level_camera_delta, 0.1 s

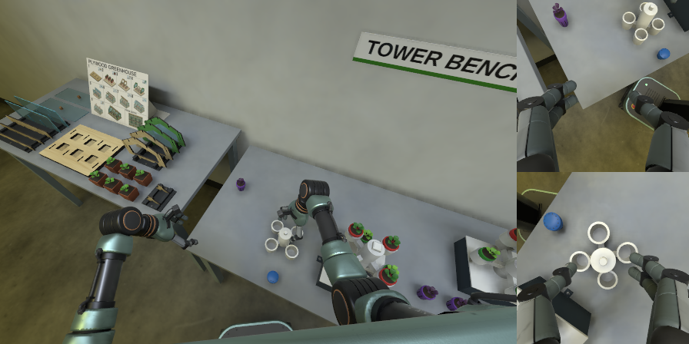R 111 800 354, -25 97 -8, -31 0 95, 75, tips 0 -47 146, 12 46 147, -12 46 147. L -234 706 303, 41 87 29, 57 0 -82, 76, tips 0 47 145, 12 -45 147, -12 -46 147. Base. Head -5 52. Camera 1634, 0 79 61, 100 0 0

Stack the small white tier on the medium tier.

R500520500500499500490t500505500i500495500m500495500 L500500500500500500501t500500500i500500500m500500500 B500500500
